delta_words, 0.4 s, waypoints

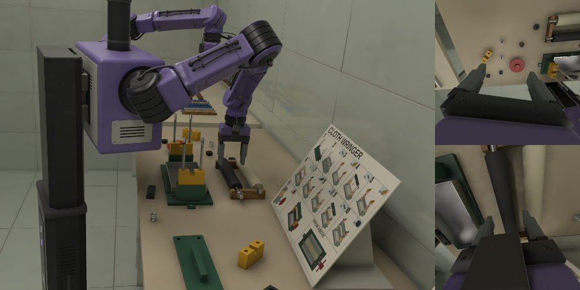R 89 524 1402, 0 100 0, 98 0 19, 64. L -5 304 1730, 0 100 0, -8 0 -100, 89. Base. Camera 605, 3 32 95, 100 -8 0

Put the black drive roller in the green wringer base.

R down 53 L right 0 B500500500
